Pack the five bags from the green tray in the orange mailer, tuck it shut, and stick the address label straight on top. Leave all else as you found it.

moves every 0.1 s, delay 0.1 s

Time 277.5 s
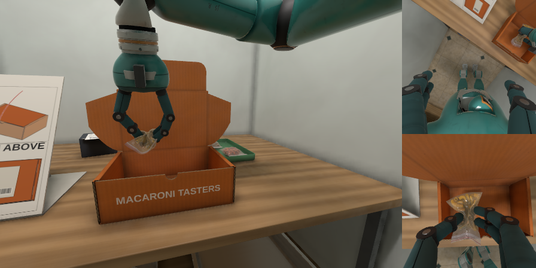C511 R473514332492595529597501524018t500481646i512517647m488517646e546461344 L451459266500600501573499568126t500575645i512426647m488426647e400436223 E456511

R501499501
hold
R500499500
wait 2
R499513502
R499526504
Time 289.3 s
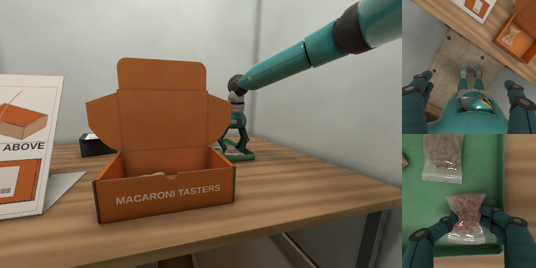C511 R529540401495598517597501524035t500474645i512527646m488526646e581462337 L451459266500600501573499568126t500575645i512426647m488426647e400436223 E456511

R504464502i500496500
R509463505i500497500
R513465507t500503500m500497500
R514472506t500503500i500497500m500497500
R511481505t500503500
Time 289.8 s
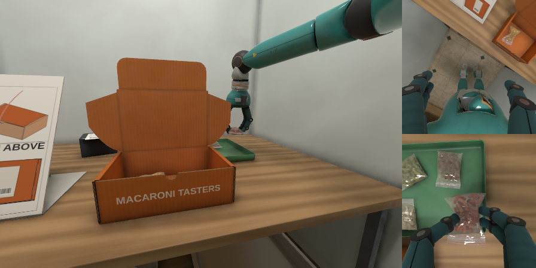C511 R534521403495598517597501524031t500476644i512524646m488524646e584457335 L451459266500600501573499568126t500575645i512426647m488426647e400436223 E456511

R506490503t500504499i500497499m500496499
Ri500496499
hold
Rm500497500
R500500500t500503500
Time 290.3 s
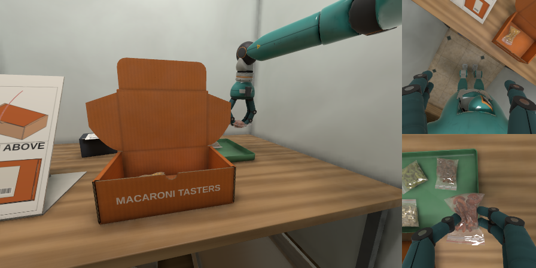C511 R536517404495598517597501524027t500478644i512522646m488522646e584456334 L451459266500600501573499568126t500575645i512426647m488426647e400436223 E456511

hold
R506500493499500499500t500503500
R516501482499500497500t500504499i500497499m500497499
R523500469499500495500
R524498458498500493500m500497499
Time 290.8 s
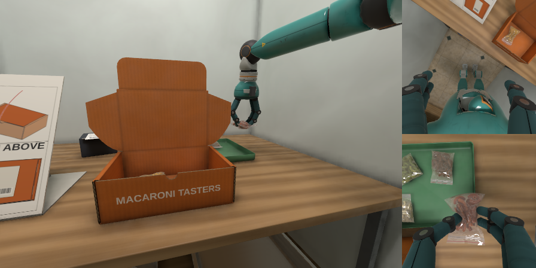C511 R542517396499599516597497524024t500480645i512521646m488521646e590453330 L451459266500600501573499568126t500575645i512426647m488426647e400436223 E456511

R519496451497500492500i500497500
R513494449496500492500
R505493448497500493500
R498493447497500494500m500497500
R490494448498500495500t500503500
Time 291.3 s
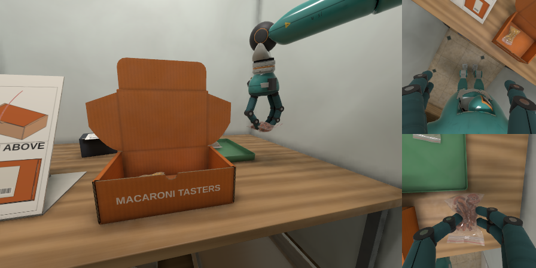C511 R548515368513598512596485525023t500480644i512520646m488520646e600444319 L451459266500600501573499568126t500575645i512426647m488426647e400436223 E456511

R481494451499500496500e502501499
R472494455500500499500t500504499i500497499
R464496461502500501500m500497500
R458498467503500503500t500504499
R453499474504500505500i500497500m500497499
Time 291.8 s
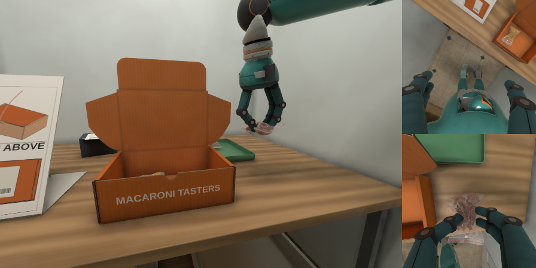C511 R534512346515598514595482524020t500481644i512519646m488519646e599445321 L451459266500600501573499568126t500575645i512426647m488426647e400436223 E456511

R450500481504500507500
R449502486505500508500t500503499i500497500m500497499
R448503490506500509500e463513524
R447503494507499510500t500503499i500497499e462512521
R453509498506499509500e466513517
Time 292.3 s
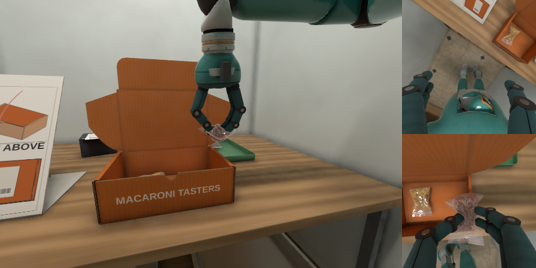C511 R506513338501597524597493523018t500482644i512518646m488517646e581453335 L451459266500600501573500568126t500575645i512426647m488426647e400436223 E456511

R463519501504500508500
R477527504503500505500t500503499
R491533505m500498500
R498536505
R499537505500500501500
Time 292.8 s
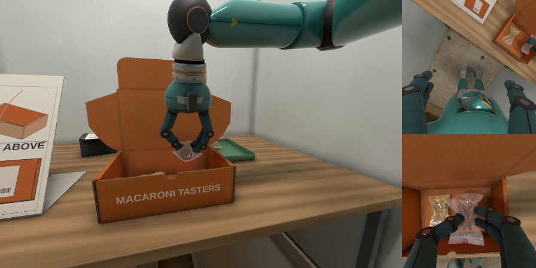C511 R492526340493595530597500523017t500483644i512517646m488517646e568461341 L451459266500600501573499568126t500575645i512426647m488426647e400436223 E456511

R499535505
R499531504t500502500
R500520502i500499500
R500508501
Rt500501500m500499500
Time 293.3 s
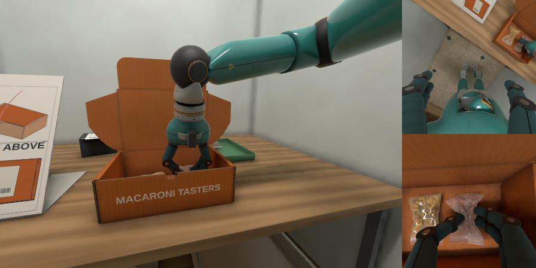C511 R491541342492595530597501523017t500483645i512517646m488516646e567470342 L451459266500600501573499568126t500575645i512426647m488426647e400436223 E456511

Ri500499500
Rt500500501
Rm500499500
hold
Rt500501499i500499500
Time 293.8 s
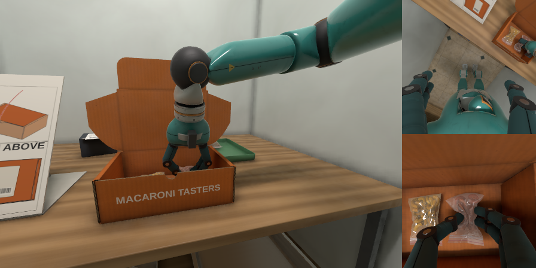C511 R491541342492595530597501523018t500482646i512517646m488517647e567470342 L451459266500600501573499568126t500575645i512426647m488426647e400436223 E456511

hold
hold
hold
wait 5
Rt500499500i500502500m500502500
Rt500492501i500508501m500509501
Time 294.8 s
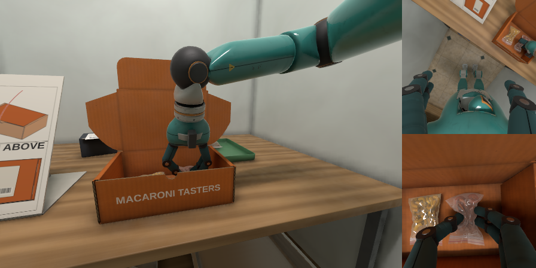C511 R491541342492595530597501523019t500482645i512517646m488517647e567470342 L451459266500600501573499568126t500575645i512426647m488426647e400436223 E456511

Rt500486500i500514500m500515500
Rt500486500i500514500m500514500
hold
hold
hold
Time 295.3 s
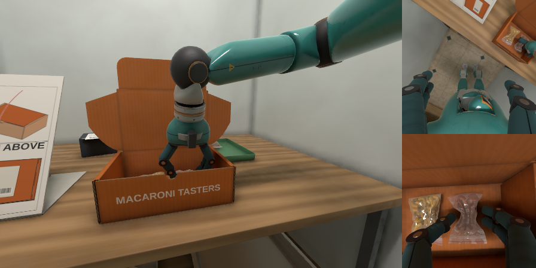C511 R491541342492595530597501523048t500467646i512532647m488532647e567470342 L451459266500600501573499568126t500575645i512426647m488426647e400436223 E456511

hold
R500489499
R500474498
R501461497e503479497
R502453497t500498500i500501500m500502500e503475496
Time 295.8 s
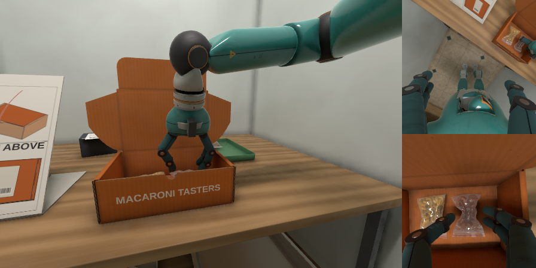C511 R492534341492595530597501523050t500466646i512533647m488533647e567467342 L451459266500600501573499568126t500575645i512426647m488426647e400436223 E456511

R506449497t500490500i500510500m500510500
R514452497t500488500i500512500m500512500
R524455499501501500500
R533460500
R536463503501501499500
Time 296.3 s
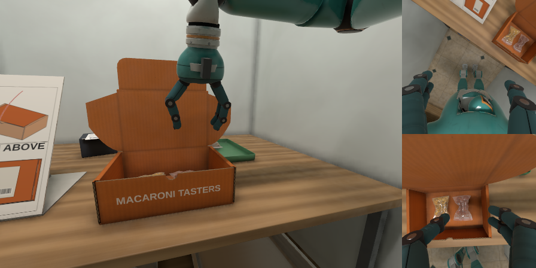C511 R500508340492595531597501523071t500455646i512544647m488544647e576454338 L451459266500600501573499568126t500575645i512426647m488426647e400436223 E456511

R537464508501501499500
R536466514501501500500
R535467521501502500500
R531471529
R527477537500501499500
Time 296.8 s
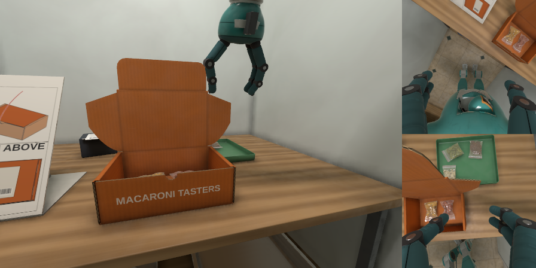C511 R521487349493594533598500521073t500454646i512545647m488545647e598444321 L451459266500600501573499568126t500575645i512426647m488426647e400436223 E456511

R521485543500501499500
R515492549500501499500
R509500551500501499500
R504506552
R499511551500501499500
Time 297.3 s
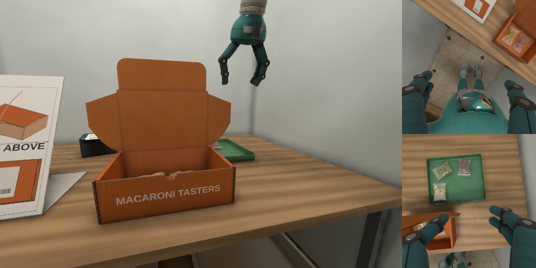C511 R529484375494595532598500519074t500454646i512545647m488545647e596445323 L451459266500600501573499568126t500575645i512426647m488426647e400436223 E456511

R495515550
R492520548
R490523547e473511520
R488525545
R485526543
